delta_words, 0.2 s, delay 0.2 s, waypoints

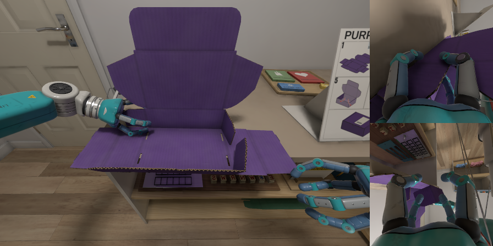R 239 277 107, -71 66 25, -68 -53 -51, 52, tips 0 -33 123, 33 0 123, 0 33 123, -34 0 123. L -118 266 316, 91 41 9, 31 -81 50, 46, tips 0 30 123, 30 0 123, 0 -29 123, -30 0 123. Base. Head 0 41. Camera 306, 0 66 75, 100 0 0

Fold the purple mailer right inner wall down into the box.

R left 1 down 27 away 20 cw 1 tipleft 1 open 1t500500500i500500500m500500500r500500501 L left 1 down 10 near 2 tipaway 0 open 24t500499501i501500500m500476500r500500500 B500500500
